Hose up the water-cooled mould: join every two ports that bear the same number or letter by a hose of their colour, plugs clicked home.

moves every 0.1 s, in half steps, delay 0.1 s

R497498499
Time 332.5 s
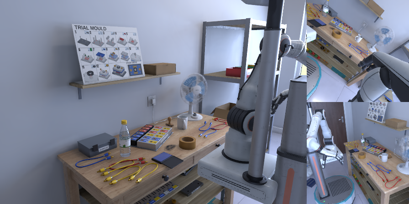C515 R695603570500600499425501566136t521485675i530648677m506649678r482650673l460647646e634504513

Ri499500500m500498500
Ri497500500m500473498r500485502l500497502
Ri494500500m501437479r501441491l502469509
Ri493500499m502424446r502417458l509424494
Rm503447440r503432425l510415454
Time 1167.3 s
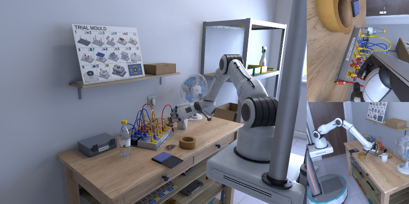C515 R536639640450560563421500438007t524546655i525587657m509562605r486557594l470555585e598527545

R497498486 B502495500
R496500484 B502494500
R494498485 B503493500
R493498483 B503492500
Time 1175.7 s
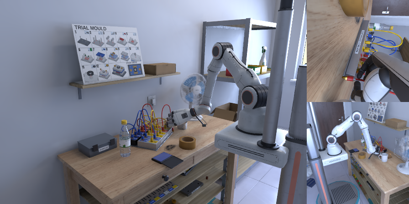C515 R529649649447554565423500437002t524549654i525584656m509561605r486557594l470556584e601513598

R498498501t500505500
Rt500504500i501495500
R500498500t500503500i500495500
Rt500504500i500495500
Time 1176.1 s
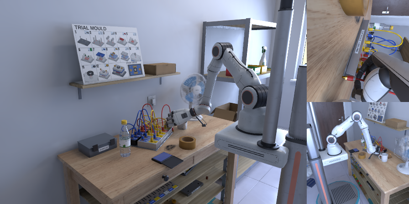C515 R528649649447555565423500437000t525554655i526579657m509561605r486557594l470556585e601513598

Rt500500499i500499499
Rt501509495i502490494m500500498r500500498l501500498
Rt503518490i504482489m500500496r500500496l501500496
Rt503524486i505476485m500500495r500500496
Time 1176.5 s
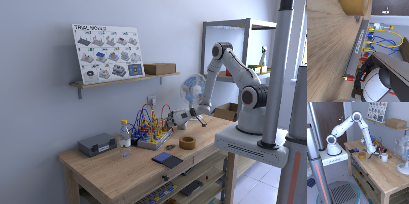C515 R528649649447555565423500437000t525554655i526578657m509561605r486557594l470556584e601513598

R502496499t503524487m500500495r500500496l501501496
R502486499t502522488i504479487m500500495r500500496l501501496
R500474500t501517491i503483490m500500496r500500496
R501462502t501513494i502487493m500500496r500501496l500501497
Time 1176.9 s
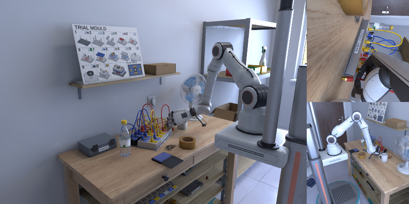C515 R528648649447554565423500437000t526555654i527576656m509562598r486557588l470557579e601512597

R501454502t500511495i501489495m500500496r500501496l500501497
R499444503m500500496r500501496l500501497
R498440505m500500496r499501496l500501497
R499460503t501513494i502488493m500501497
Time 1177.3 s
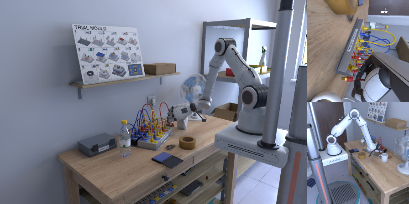C515 R528638650447554565423500437000t525555655i527577657m509562593r486557583l470558575e604505592

R502486499t500511495i501489494m500502498r499502498l500501498
Rt501514493i502487492
Rt500511494i501489494m500501499r500502499
Rr500502499
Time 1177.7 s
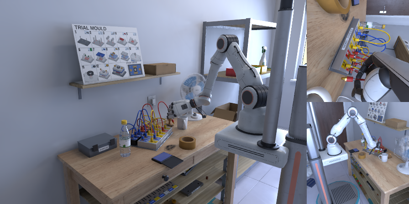C515 R528634650447555565423500437000t525555655i527577657m509563589r486559580l469559572e605502589

Ri501489494
hold
hold
R487486505500492500500
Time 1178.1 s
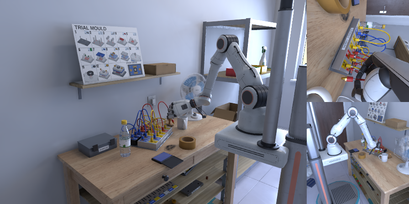C515 R528634650447555565423500437000t525555655i526577657m509564589r486561579l469559572e605502589

R472474511499486498500
R458472519496480497500t501513494i502488493
R450474521496476497500t501515493i503486492
R445478524496472497500t502517491i504484490
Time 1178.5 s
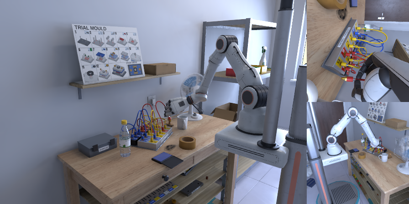C515 R521629653440556557431500428000t525555655i526577657m509564589r486561579l469559572e604503589

R443482520497470499500t502519490i503482489
R440488519499466498500t502521488i504480487
R441494514500464500500t503523487i505478486
R442502511500466500500
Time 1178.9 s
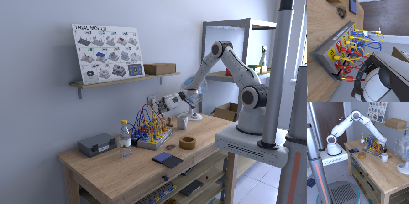C515 R507627657430559540450500413000t525555654i526576656m509564589r486561579l469559572e599510595

R441510505500466500500
R439514502500468500500
R443516500500472500500
R448516497500478500500
